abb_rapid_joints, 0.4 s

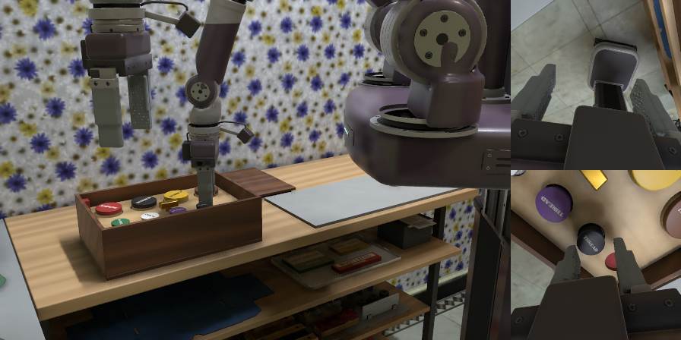R joints -5 34 45 83 0 19 -2, 432 -158 113, 0 0 -100, 13 -99 0, 43. L joints 4 24 0 110 0 45 -4, 442 216 338, 0 0 -100, 0 -100 0, 94. Torso joints 790. Camera 176 853 484, 14 -95 -29, -99 -15 -1
T_ROB_R: MoveAbsJ [-4.7,33.7,44.9,82.6,-0.5,18.5,-2.5], vmax, fine, tool0;
T_ROB_R: g_MoveTo 43.4;
T_ROB_L: MoveAbsJ [4.1,24.2,0.5,109.8,0.0,45.5,-4.0], vmax, fine, tool0;
T_ROB_L: g_MoveTo 94.0;
Set_torso [790.2];

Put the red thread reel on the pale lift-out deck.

T_ROB_R: MoveAbsJ [6.4,19.3,50.1,98.0,0.4,12.6,-1.9], vmax, fine, tool0;
T_ROB_L: MoveAbsJ [4.1,24.3,0.5,109.8,-0.1,45.5,-4.0], vmax, fine, tool0;
